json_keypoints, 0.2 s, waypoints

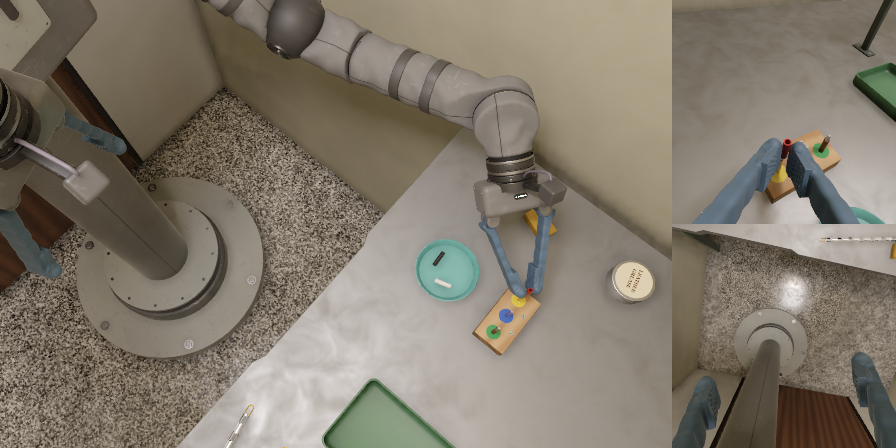R 327 -94 1173, 0 0 -100, 18 -98 0, 124. L 791 158 875, 57 -60 -56, -73 -69 -1, 6. Camera 666 -147 1736, -17 27 -95, 86 51 -1
{"right": {"points": [326.9, -94.2, 1292.6, 314.0, -23.2, 1172.8, 339.7, -164.9, 1172.5]}, "left": {"points": [722.1, 230.5, 941.9, 781.2, 149.4, 874.8, 800.2, 167.3, 875.0]}}

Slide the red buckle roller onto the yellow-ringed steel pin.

{"right": {"points": [327.0, -94.3, 1292.6, 314.1, -23.2, 1172.8, 339.7, -164.9, 1172.5]}, "left": {"points": [722.4, 231.3, 937.7, 781.8, 149.5, 871.7, 801.0, 168.5, 870.9]}}
